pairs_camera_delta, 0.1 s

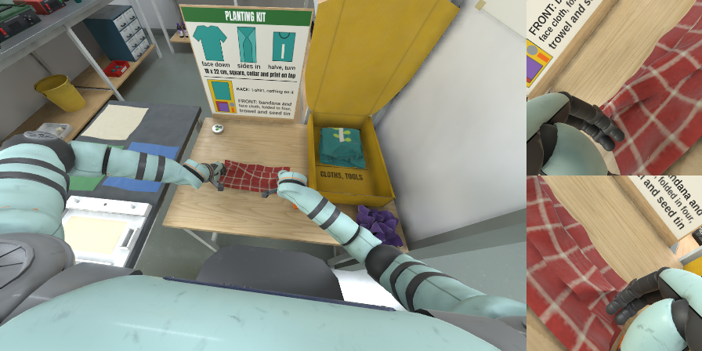R 71 42 708, 1 53 85, 2 -85 53, 42, tips 13 12 104, 17 67 105, 3 66 105. L -171 12 728, 1 53 85, -23 83 -51, 36, tips 12 -15 104, 18 -63 106, 4 -64 106. Base. Head 7 55. Camera 1442, 0 -53 -85

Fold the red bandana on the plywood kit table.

R: position x=+0 y=+2 z=+1 grip=-1 thumb thumb_x=+0 thumb_y=+1 thumb_z=+0 index index_x=+0 index_y=-1 index_z=+0 middle middle_x=+0 middle_y=-1 middle_z=+0 | L: position x=+0 y=+1 z=+1 grip=+1 thumb thumb_x=+0 thumb_y=+0 thumb_z=+0 index index_x=+0 index_y=+0 index_z=+0 middle middle_x=+0 middle_y=+0 middle_z=+0 | base forward=+0 left=+0 turn_left=+0.0
